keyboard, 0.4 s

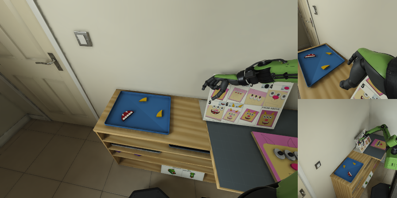R 308 395 429, -44 89 -14, -31 0 95, 40, tips 15 9 124, 15 85 125, 6 44 74, -10 40 66. Base. Head -7 46. Camera 637, 0 72 70, 100 0 0

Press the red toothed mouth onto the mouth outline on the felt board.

> x1 B 0 0 14.0
